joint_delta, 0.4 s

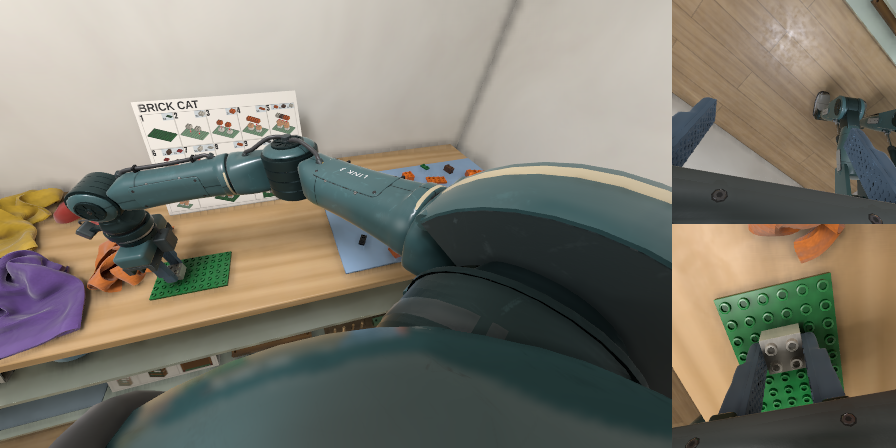R joints 82 3 -90 60 83 -86 -2, 535 17 32, 0 -1 -100, 86 -51 0, 31. L joints 19 103 -6 108 106 -99 16, 336 469 225, 0 0 -100, 0 -100 0, 110. Torso joints 355. Base. Head -44 46. Camera 87 -56 464, 50 -48 -72, -69 -72 0

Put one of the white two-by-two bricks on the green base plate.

R489492497484494509492470 L493499506498499500500500 B500500500 E501500
